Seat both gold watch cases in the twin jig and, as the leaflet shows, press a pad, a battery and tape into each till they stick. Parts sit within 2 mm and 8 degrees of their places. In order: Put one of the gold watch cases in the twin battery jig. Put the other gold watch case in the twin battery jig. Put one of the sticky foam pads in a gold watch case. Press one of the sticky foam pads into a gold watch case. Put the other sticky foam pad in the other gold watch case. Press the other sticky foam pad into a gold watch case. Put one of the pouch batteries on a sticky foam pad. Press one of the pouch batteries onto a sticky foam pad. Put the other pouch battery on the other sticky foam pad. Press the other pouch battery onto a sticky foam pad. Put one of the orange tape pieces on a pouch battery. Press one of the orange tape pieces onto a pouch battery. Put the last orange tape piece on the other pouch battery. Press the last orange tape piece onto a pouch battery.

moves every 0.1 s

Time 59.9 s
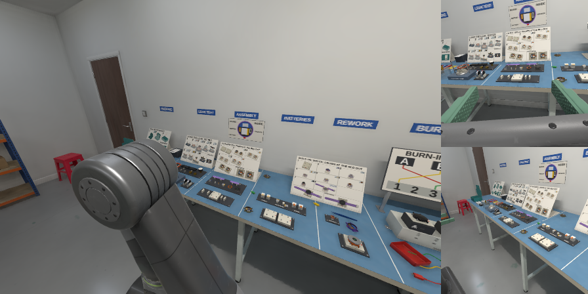C521 R464622355522509597597504478110e467528294

R501500500
B502502498
B507506494
B514513489
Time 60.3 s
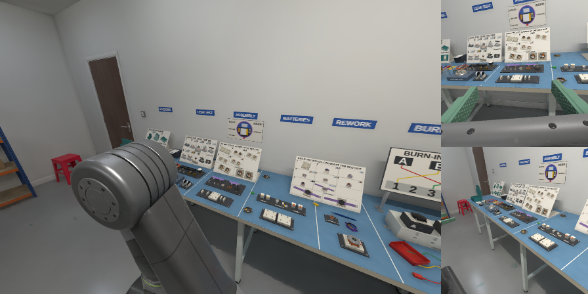C521 R464622355522509597597504478110e466528295

B521519484
B527525478
B533530473
B539535469
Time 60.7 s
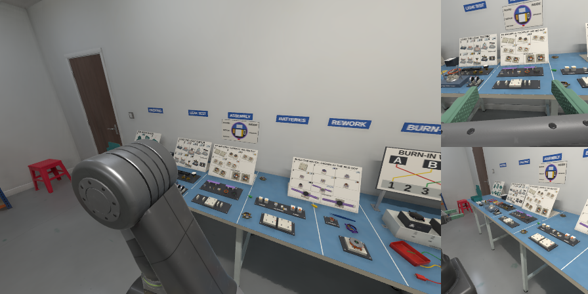C521 R464622355522509597597504478110e467528292

B543539465
B547542462
B550544460
B552546458
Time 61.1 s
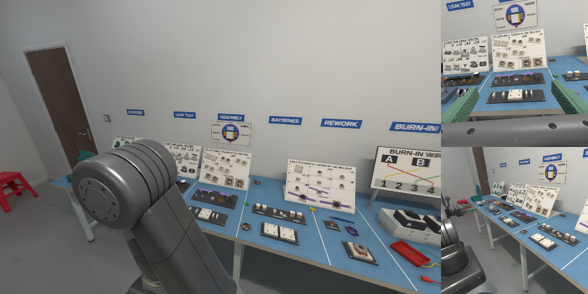C521 R464622355522509597597504478110e468528291

B553547457
B553546458
B552545459
B549543461
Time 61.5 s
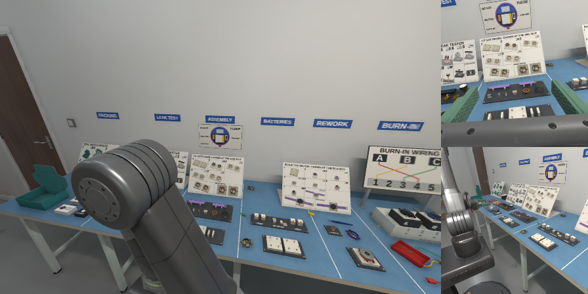C521 R464622355522509597597504478110e467528294

B546541463
B542538466
B538534469
B532529474
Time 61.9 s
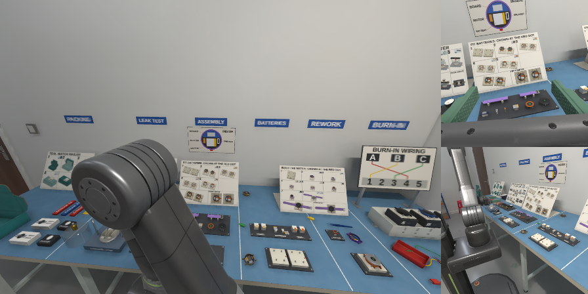C521 R464622355522509597597504478110e467528294

B526523479
B519517485
B512511490
hold
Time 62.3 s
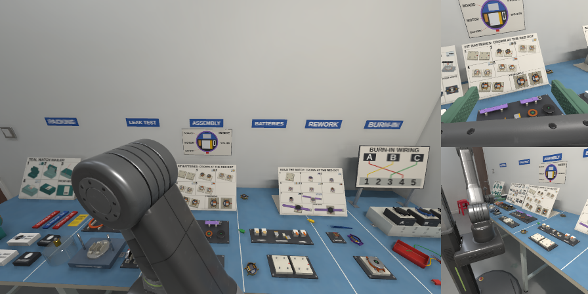C521 R464622355522509597597504478110e467528293

hold
hold
hold
hold
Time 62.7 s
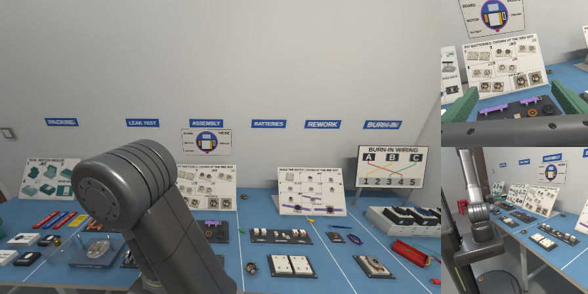C521 R464622355522509597597504478110e467528294

hold
hold
R509501508500505507460
R518503517500511514460
R527505525501518521460
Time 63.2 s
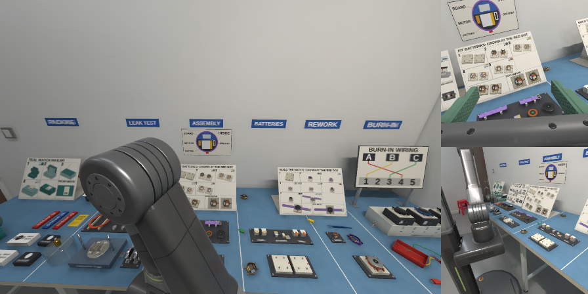C521 R466623357526511596596511473109e468528297

R532507530501522525467
R535510531502524527500
R536511530503526527500
R535511528504526526500
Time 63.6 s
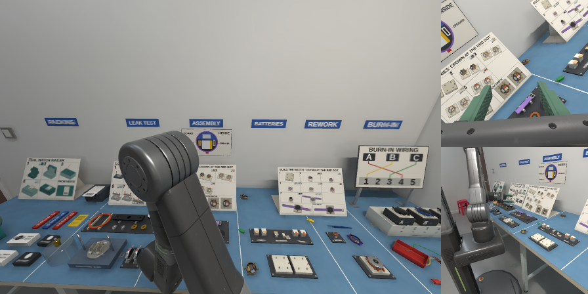C521 R481627371553524581567547442066e474527307

R534511527504527525500
R533512526505527525500
R532513526506528525500
R532513526507528524500
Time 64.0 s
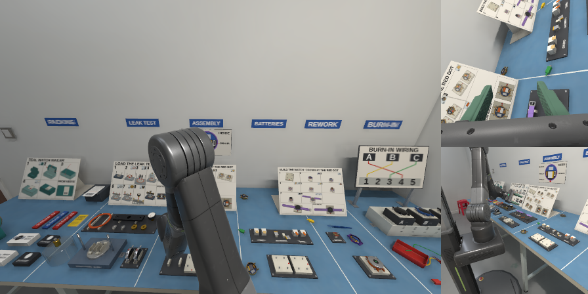C521 R495632383569542559519568429066e481527316

R532512527507529523500
R531512527507529523500
R531512527508529523500
R531512527509530522500
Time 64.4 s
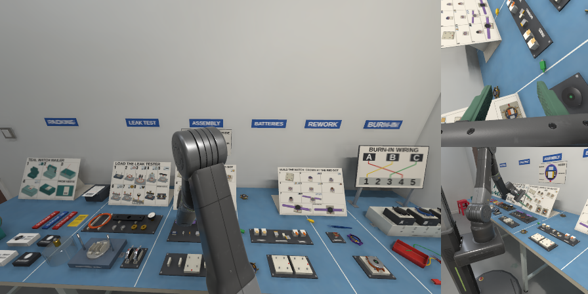C521 R508638395571561533466572440066e488529325

R531512527509530521500
R530511528509530520500
R531511528509531520500
R531511528509531519500
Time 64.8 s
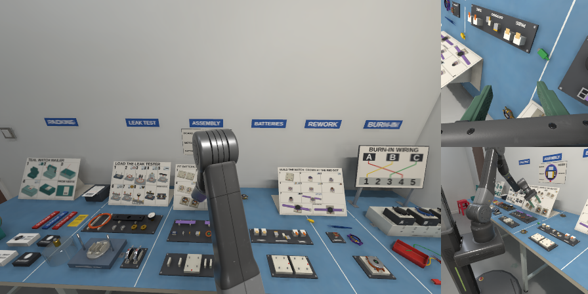C521 R521643407560579512425561475066e496533336

R531511528509532519500
R530511528509532518500
R529512528508532518500
R527513528507531519500
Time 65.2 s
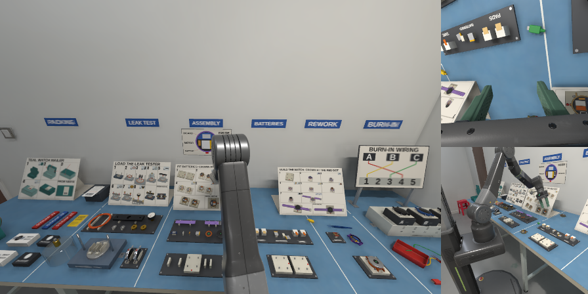C521 R534649419538592499410538523066e507539347

R525513529506532519500
R522513530505532519500
R519513531504532519500
R516514532504531519500
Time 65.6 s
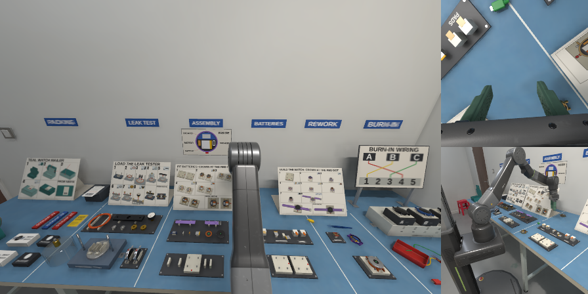C521 R543655432509599494425511565066e519550358

R513515534503531520500
R508516536501532520500
R504516538500533519500
R499518540499533518500
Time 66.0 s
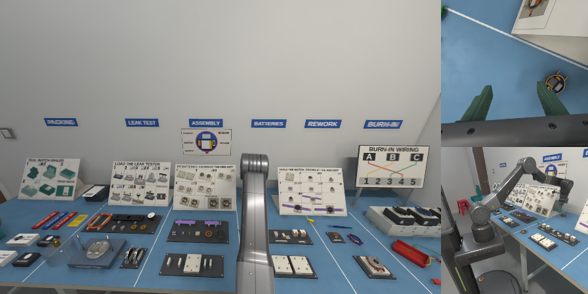C521 R547662448478598499464493593066e530565369

R495519541498533518500
R490521542496533517500
R486521541495531516500
R485518533496525512500
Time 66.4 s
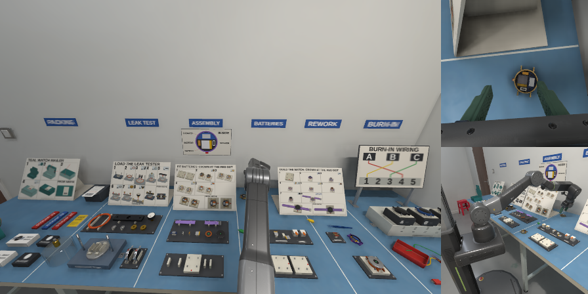C521 R544669464459591508507495600066e537586378

R488512522497518508500
R492505510499509504500
hold
hold
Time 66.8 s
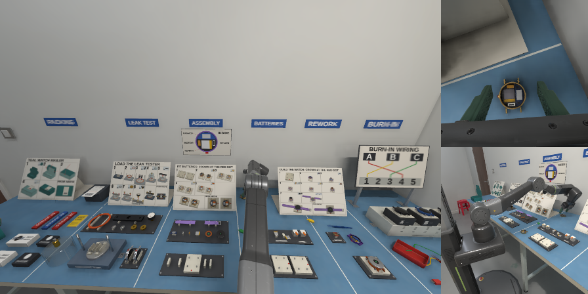C521 R540674472452587514529501596066e537593380

R500499499
R500500499
R500506496
R500513493500501500500
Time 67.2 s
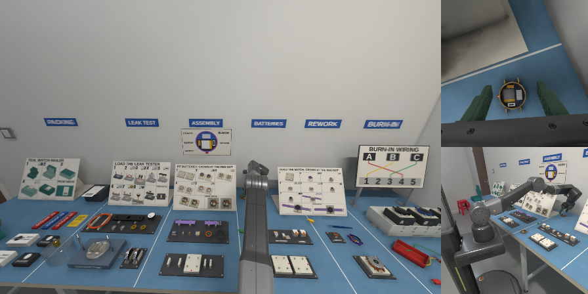C521 R540675472452587514529500596066e537593380

R500514494
R500510497
R500507499
R500505499
